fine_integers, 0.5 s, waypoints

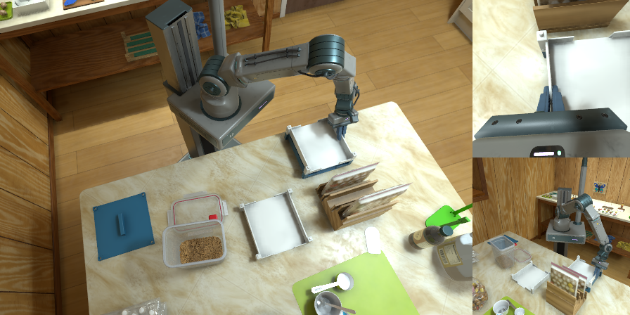R 488 284 72, 35 -21 -91, -52 -86 0, 5. Base. Camera 595 -475 1196, -30 31 -90, 74 67 -2
48809,28407,7245,28576,-7947,6036,466,0,0,0

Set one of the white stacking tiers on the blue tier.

48754,28196,7141,28525,-8066,6025,3628,-3,0,4
